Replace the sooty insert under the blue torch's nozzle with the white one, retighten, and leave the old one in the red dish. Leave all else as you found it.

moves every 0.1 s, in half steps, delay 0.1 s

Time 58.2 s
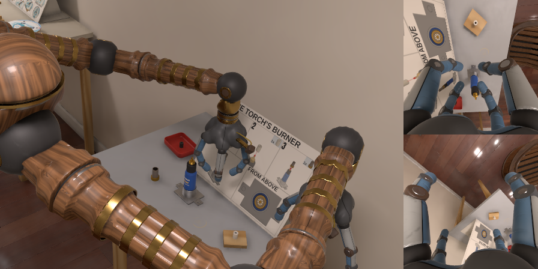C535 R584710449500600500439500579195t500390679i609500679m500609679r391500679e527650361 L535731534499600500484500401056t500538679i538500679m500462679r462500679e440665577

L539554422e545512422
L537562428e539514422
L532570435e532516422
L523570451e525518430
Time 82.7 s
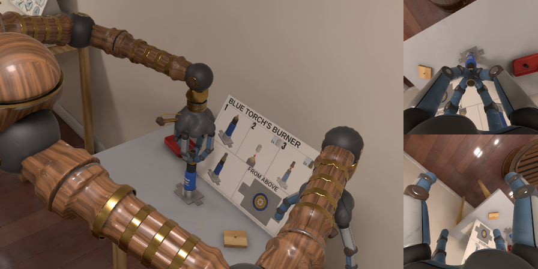C535 R584710449500600500439500579195t500390679i609500679m500609679r391500679e527650361 L513735558500600500422500563014t500517678i516500679m500483679r482501678e419652602

L500498500500596500500e511480499
L500498500500596500500m502526484r525495485
L500498500500594500500e509482499
L501498498501594498500
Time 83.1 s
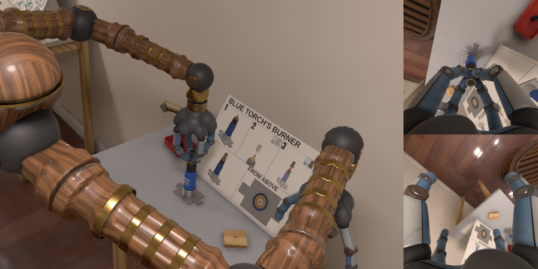C535 R584710449500600500439500579195t500390679i609500679m500609679r391500679e527650361 L513735558500600500483500599014t500517678i517500679m500483679r482501678e420648602

L499498497501596498500e509482499
L499498497500596500500
L499498497500596500500e516470497
L499498497500596500500e513468498
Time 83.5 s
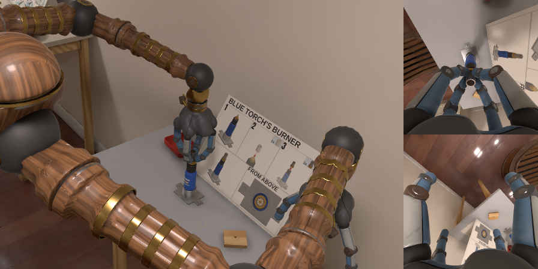C535 R584710449500600500439500579195t500390679i609500679m500609679r391500679e527650361 L513735558500600500545500589014t500517678i517501679m501483679r483500678e420645602

L499498497501594498500i474500483m500527483r524497485
L498498499499594497500e507488498
L498498499498596499500t500484490i475500484m499525484r522497486
L498498499500596500500t500492496i488500493m500513493r511498494
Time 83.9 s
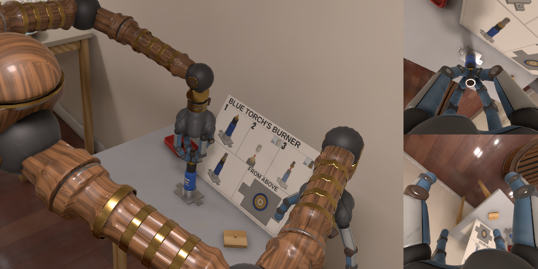C535 R584710449500600500439500579195t500390679i609500679m500609679r391500679e527650361 L513735558500600500593500536014t500517678i517501679m501483679r483500678e422639603

L498498499501594498500t500501500i500501500m501500500r501500500e508492496
L498498499501580498500i501500500m500499500r499500500
L496500499500544500500t500502500i501501500r499500500
Lt500502500i501501499m501499499r498500499
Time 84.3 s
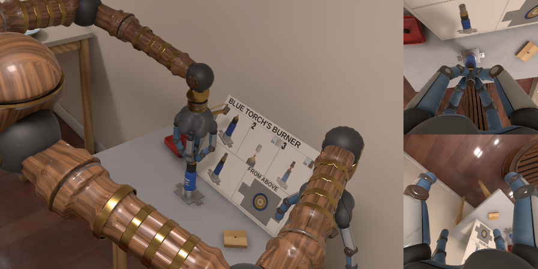C535 R584710448500600500439500579195t500390679i609500679m500609679r391500679e527650361 L513735558500600500594500465018t500518679i519500680m501480680r481500679e423637603

Lt500503500i502501499m501498499r497500499
Lt500506500i507500499m500493499r494500500
L497498501
Li504500500m499496500
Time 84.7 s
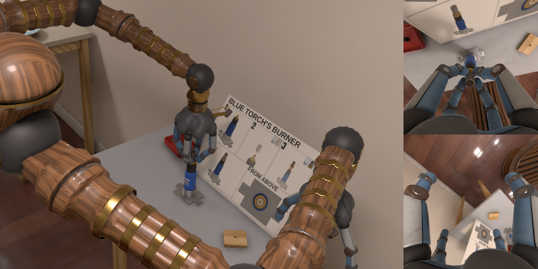C535 R584710449500600500439500579195t500390679i609500679m500609679r391500679e527650361 L513735558500600500593500464025t500522679i522500678m501478679r478500678e423637603

hold
Lt500501500m499500500
hold
L497498501
hold
L496498501500498500500
L496498501500468500500
